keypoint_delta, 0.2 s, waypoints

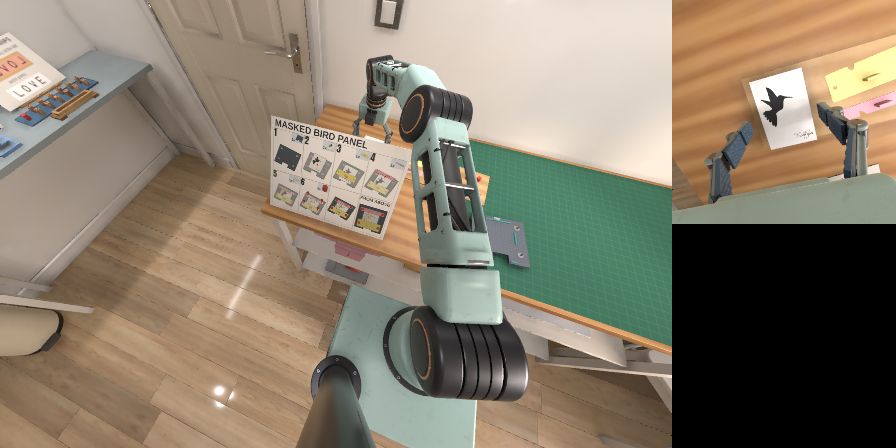R 139 633 710, 5 99 11, 90 0 -43, 109. Base. Head 20 62. Camera 1515, 0 88 47, 100 0 0

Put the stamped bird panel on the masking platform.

R501508500 B500500500
